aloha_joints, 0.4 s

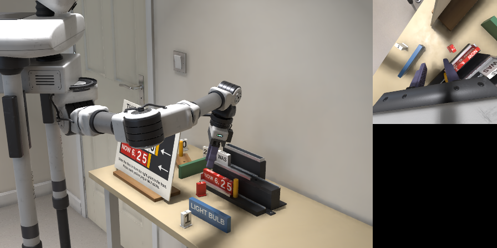R joints 54 98 -85 112 -69 99 -124, 644 14 154, -24 -1 -97, -5 100 1, 42. Torso joints 673. Base. Camera 617 -1460 753, -3 95 -31, 100 3 0
[0.950, 1.706, -1.485, 1.949, -1.210, 1.733, -2.163, 0.38, 0.673, 0.000, 0.000, 0.000]

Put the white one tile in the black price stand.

[0.926, 1.809, -1.645, 1.863, -1.087, 1.796, -2.485, 0.38, 0.674, 0.000, 0.000, 0.000]
